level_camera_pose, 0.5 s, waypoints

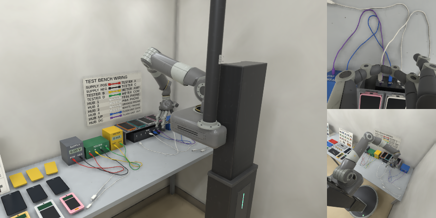R 44 595 1584, 10 99 -9, -68 0 -74, 0, tips 0 -13 158, 30 94 176, 0 6 161, -30 95 176. Base. Camera 721, 0 30 96, 100 -1 0
R511649646510599491432500426000t500500500i500500500m500500500r500500500 B500500500

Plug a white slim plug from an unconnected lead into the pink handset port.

R508652657511599491433501426000t500509495m500485491
